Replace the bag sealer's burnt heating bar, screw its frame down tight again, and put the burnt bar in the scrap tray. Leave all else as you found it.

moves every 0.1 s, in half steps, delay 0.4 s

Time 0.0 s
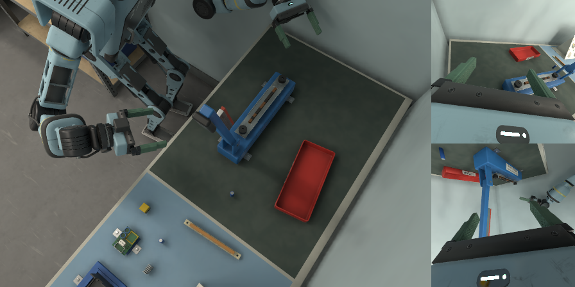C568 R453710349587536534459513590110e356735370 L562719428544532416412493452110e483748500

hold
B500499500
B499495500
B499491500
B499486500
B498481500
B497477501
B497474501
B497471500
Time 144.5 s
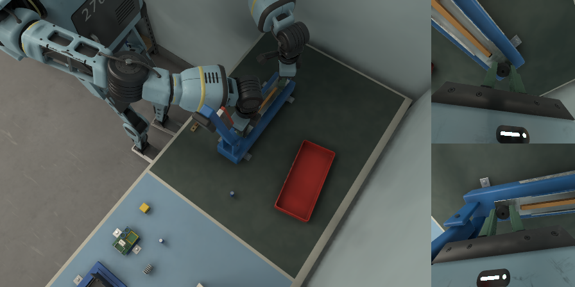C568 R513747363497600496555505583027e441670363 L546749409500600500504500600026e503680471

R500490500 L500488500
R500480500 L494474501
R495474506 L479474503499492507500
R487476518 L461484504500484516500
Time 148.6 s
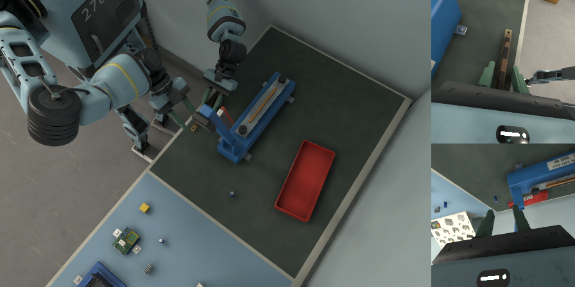C568 R473726359552572454567500574040e413648326 L482764390459568440418500557033e483717497

L501494498
L501480498
L510460498
L524446499500498500500
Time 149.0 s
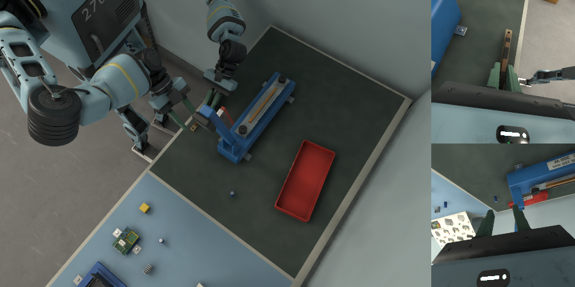C568 R473726359552572454567500574040e413648326 L482764390459568440418500557015e483717497

L550442500500494500500
L579448499500492500500
L598454498500492500500
L603456495499490502500
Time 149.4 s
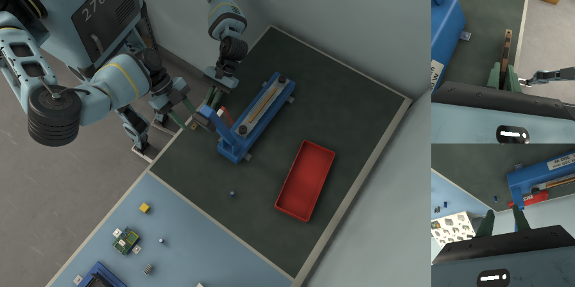C568 R473726359552572454567500574040e413648325 L483758390459568439417501556015e485715497

L602456497500490500500
L598458498500490500500
L582464498500490500500
L557476498
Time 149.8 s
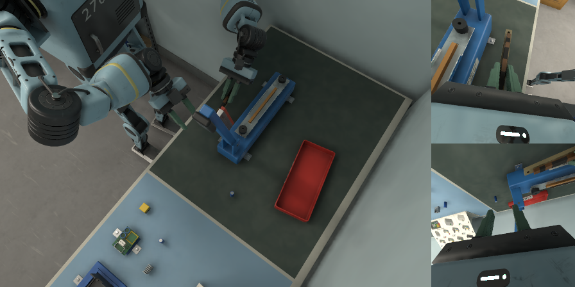C568 R473726359552572454567500574040e413648325 L501747390463568437414501551015e491709496

L531486497
L511494499498498499500
hold
hold
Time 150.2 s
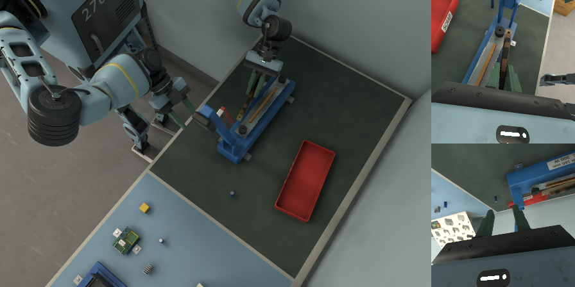C568 R473726359552572454567500574040e413648326 L520739389467568435411500545015e497701491

hold
B503500497
B514500489
B528499478
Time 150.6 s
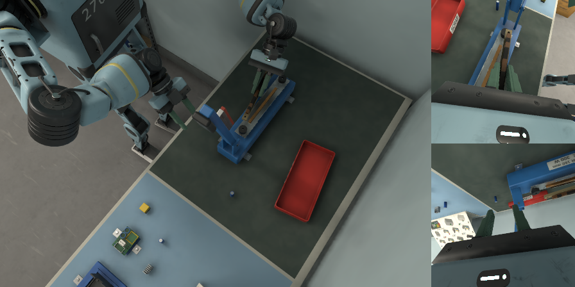C568 R473726359552572454567500574040e413648326 L523738389468568434410501544015e498699490

L507504495502500501500 B542498467
B552498459
B558497454
B559497453
B556497455
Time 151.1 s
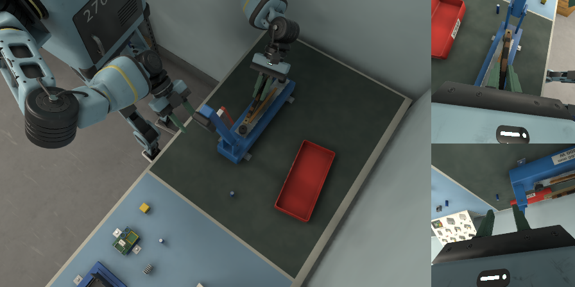C568 R474725355550572452569500572040e414647322 L525737382466568435412501547015e504700483

B550498460
B540498468
B527499478
B512500490
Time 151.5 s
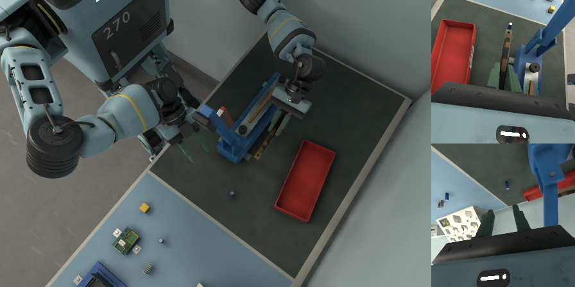C568 R481726330543572446578500562040e417648306 L536738351457568441419500559015e528699454

hold
hold
hold
hold
